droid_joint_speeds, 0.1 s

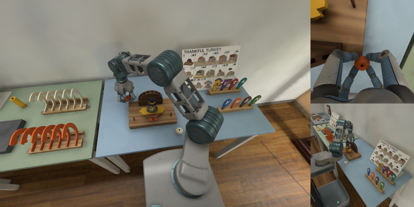R joints 24 -69 42 77 0 61 -6, 545 268 94, 1 1 -100, 63 77 1, 38, tips 0 -28 157, 27 0 157, 0 29 157, -28 0 157. Torso joints 580. Base. Head -7 54. Camera 12 153 742, 58 -8 -81, -13 -99 0

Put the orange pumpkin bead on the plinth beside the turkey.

[0.32, -0.61, -0.52, 0.68, -0.05, -0.16, 0.09, 0.86, 0.000, 0.000, 0.000, 0.000, 0.000, 0.000, 0.000, 0.000, 0.000, 0.000, 0.000, 0.000, 0.000, 0.000, 0.000, 0.00, 0.00, 0.00]
